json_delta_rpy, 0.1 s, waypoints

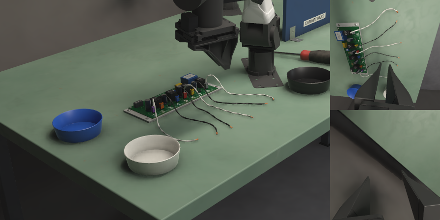R 301 -244 127, 0 -2 -100, -6 100 -2, 75. L 177 530 119, 6 -8 -100, -46 88 -9, 18. Camera 297 1539 503, 0 -90 -43, -100 3 -7

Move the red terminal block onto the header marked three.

{"left": {"position": {"x": 15.6, "y": -11.4, "z": 0.1}, "rotation": {"roll": -3.2, "pitch": 2.0, "yaw": 18.4}}}
